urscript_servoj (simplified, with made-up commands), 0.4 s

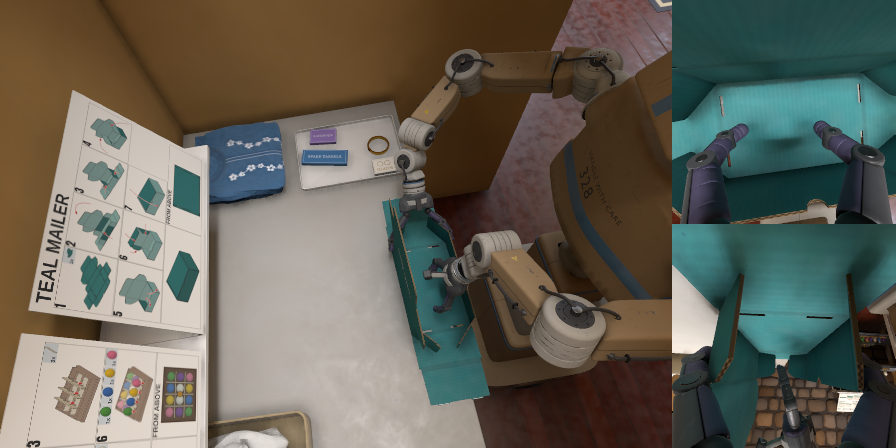R joints 73 37 -94 81 -38 25 -44, 434 -102 852, 0 77 -64, -100 -1 -1, 126, tips 0 -84 139, 0 84 139. L joints 99 -1 -112 90 -62 -10 -92, 436 36 866, 30 -10 -95, -5 -99 9, 77, tips 0 43 146, 0 -50 147. Torso joints 491. Base. Camera 648 360 1942, 1 -46 -89, -99 14 -9
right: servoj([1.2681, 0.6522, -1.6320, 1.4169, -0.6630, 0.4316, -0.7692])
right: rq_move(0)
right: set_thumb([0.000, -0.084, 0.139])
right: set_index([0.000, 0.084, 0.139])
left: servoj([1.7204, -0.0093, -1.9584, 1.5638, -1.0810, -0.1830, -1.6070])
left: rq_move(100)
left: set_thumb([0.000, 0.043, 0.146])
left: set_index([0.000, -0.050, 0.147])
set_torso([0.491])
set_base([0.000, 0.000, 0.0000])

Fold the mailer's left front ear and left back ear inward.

right: servoj([1.2628, 0.6442, -1.6391, 1.4025, -0.6629, 0.4372, -0.7779])
right: set_thumb([0.000, -0.074, 0.144])
right: set_index([0.000, 0.066, 0.146])
left: servoj([1.7243, 0.3100, -1.7697, 1.6656, -1.1251, 0.0729, -1.3385])
left: rq_move(131)
left: set_thumb([0.000, 0.040, 0.146])
left: set_index([0.000, -0.039, 0.147])
set_base([0.000, 0.000, -0.0004])
